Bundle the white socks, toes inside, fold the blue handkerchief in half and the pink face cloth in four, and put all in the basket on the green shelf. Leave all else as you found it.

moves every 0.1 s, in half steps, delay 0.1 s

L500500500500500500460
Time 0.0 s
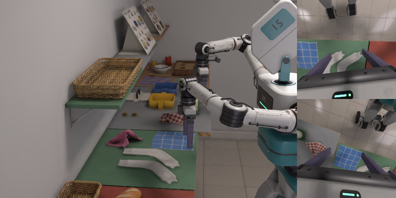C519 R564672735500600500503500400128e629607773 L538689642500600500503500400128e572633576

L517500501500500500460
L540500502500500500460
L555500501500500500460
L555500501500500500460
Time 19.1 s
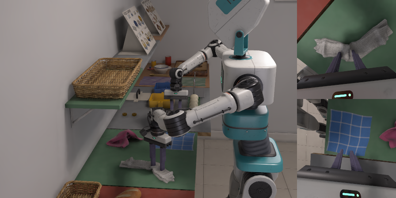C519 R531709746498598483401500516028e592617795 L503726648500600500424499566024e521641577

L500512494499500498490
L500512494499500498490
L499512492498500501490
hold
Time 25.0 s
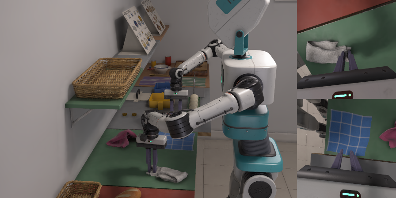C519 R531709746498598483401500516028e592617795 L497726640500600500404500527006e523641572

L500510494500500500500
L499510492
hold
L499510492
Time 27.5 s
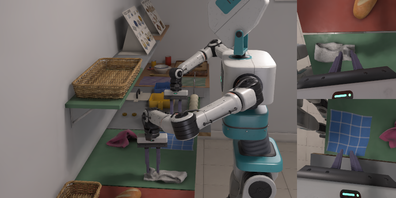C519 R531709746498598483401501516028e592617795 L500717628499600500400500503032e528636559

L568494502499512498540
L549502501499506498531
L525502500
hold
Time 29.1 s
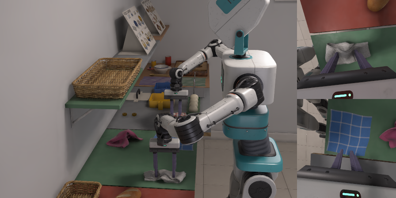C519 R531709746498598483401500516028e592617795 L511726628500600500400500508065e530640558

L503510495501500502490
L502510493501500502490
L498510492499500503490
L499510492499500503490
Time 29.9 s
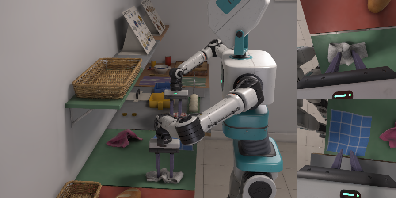C519 R531709746498598483401500516028e592617795 L511726627500600500400500508036e530640557

L499510496498500501490
L499510496501500502490
L499510496501500502490
L499510496499500503490
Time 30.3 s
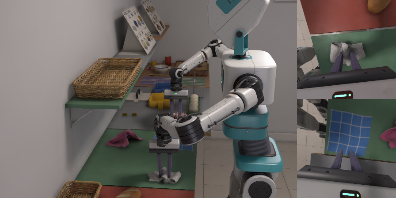C519 R531709746498598483401500516028e592617795 L511726627500600500400500508018e531640557

L499510498499500503491
L499510498500500500491
L499510498500500500493
L499510498500500500493
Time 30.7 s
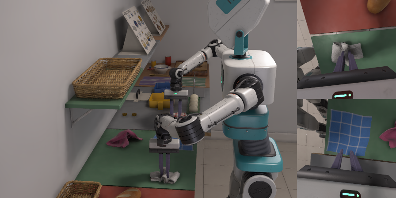C519 R531709746498598483401500516028e592617795 L511726627500600500400500508012e531640557

L501510497500500500494
L501510497499500503494
L499486498499500503494
L500450500501500504500
L499416503502500506500
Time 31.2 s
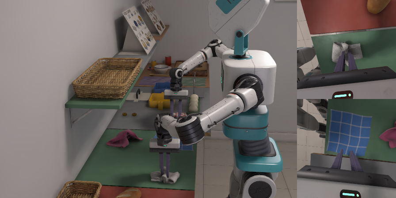C519 R531709746498598483401501516028e592617795 L511723627499600500400499508011e531638556

L501396502500500506500
L499392504500500506500
L498392507501500508500e495448497
L496392508501502510500e496446499
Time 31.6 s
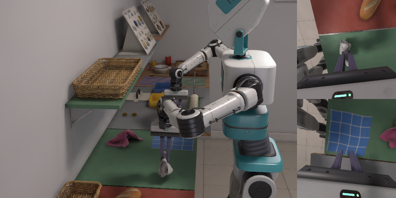C519 R531709746498598483401501516028e592617795 L511701628494600501401493508011e531628554

L494394508501502510500e495450504
L494394508502502512500
L493394511500502515500
L493394511500500515500
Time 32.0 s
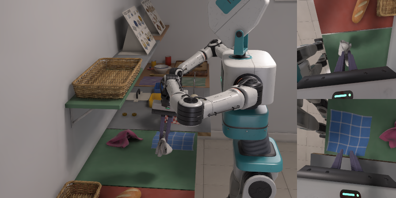C519 R531709746498598483401501516028e592617795 L510677629484599502402484510011e530617554

L492394509500500515500
L492394509502500514500
L492394509502502514500e501446516
L490394509500502515500e509430514
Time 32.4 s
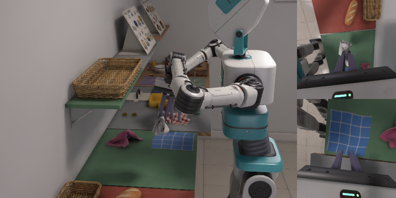C519 R531709746498598483401501516028e592617795 L508653632474597504404474510011e530606557

L490392509500502515500e519418513
L493392511500500515500e525418511
L492392509502500514500e533420511
L490394509503502516500e533428513
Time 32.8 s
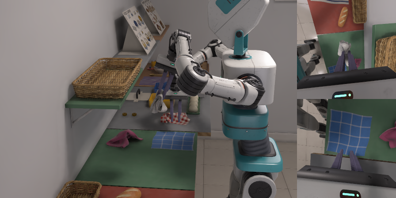C519 R531709746498598483401501516028e592617795 L507629634464593504407464510011e535588560

L485394511501502516500e534434514
L468400512501500516500e528442523
L448406514502500518500e515458527
L428424517502502520500e499476530
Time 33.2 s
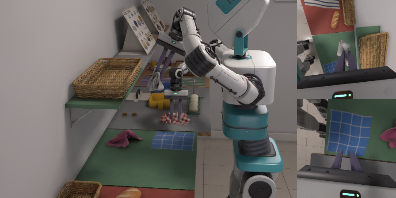C519 R531709746498598483401501516028e592617795 L501607636454589506412454511011e540576565

L409444518502502518500e489490531
L397460518502500518500e484498530
L392470517502500518500e482502531
L392480517502500518500e479506532
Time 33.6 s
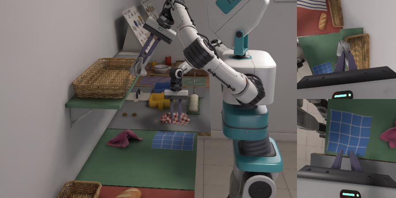C519 R531709746498598483401501516028e592617795 L481595640444582507418443511011e537574572

L390488516502500514500e475508535
L390500516502500512500e470516539
L392514515e467524542
L394524517
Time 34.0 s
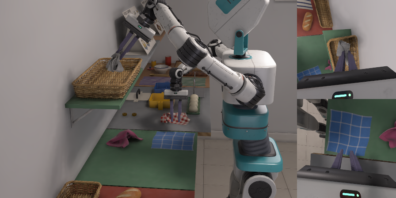C519 R531709746498598483401500516028e592617795 L458593644437578508423437510011e531577582

L395528514
L397532514
L398534516
L436546510499500498500
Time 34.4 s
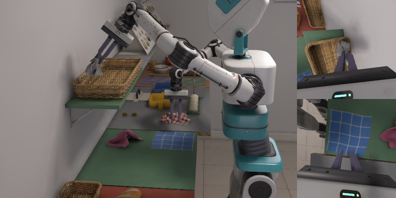C519 R531709746498598483401501516028e592617795 L436599647437578508423437510011e525583598

L492560502499500492500
L536564495498500488500e494516456
L558562490499502484500
L565562492498502482500
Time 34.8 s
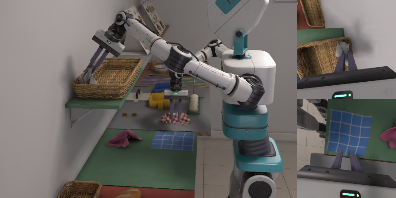C519 R531709746498598483401501516028e592617795 L436612647443582507419442511011e523587592

L565562494498500482500
L563556493499500484500
L556550493499500484527
L540534494498500488500
